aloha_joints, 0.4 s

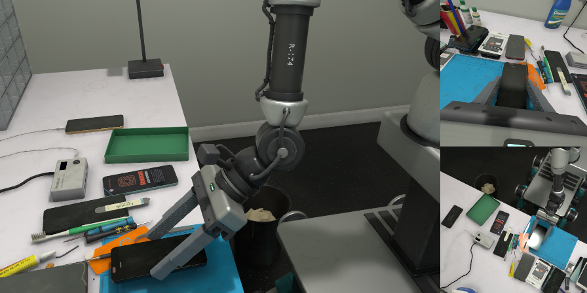R joints 8 45 20 128 -161 42 -22, 577 69 42, 74 2 -67, 3 -100 0, 74. Torso joints 145. Camera 571 559 555, -17 -83 -54, -98 21 0
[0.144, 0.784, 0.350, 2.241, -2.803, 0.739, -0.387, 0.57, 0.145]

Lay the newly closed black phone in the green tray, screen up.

[0.473, 0.642, 0.469, 2.263, -2.826, 0.513, -0.515, 0.53, 0.144]
